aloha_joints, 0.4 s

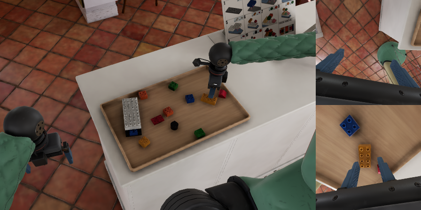R joints 80 38 -96 113 77 -81 12, 671 -74 64, 1 1 -100, 90 -44 0, 42. L joints -53 70 62 137 86 -103 29, 406 559 231, 0 0 -100, 0 -100 0, 110. Torso joints 811. Base. Camera -48 359 1033, 58 -16 -80, -26 -97 1
[-0.931, 1.215, 1.074, 2.390, 1.503, -1.795, 0.510, 1.00, 1.388, 0.668, -1.678, 1.973, 1.341, -1.414, 0.217, 0.39, 0.811, 0.000, 0.000, 0.000]

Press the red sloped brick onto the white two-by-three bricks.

[-0.932, 1.215, 1.072, 2.386, 1.501, -1.793, 0.507, 1.00, 1.389, 0.750, -1.683, 1.975, 1.345, -1.405, 0.214, 0.39, 0.811, 0.000, 0.000, 0.000]
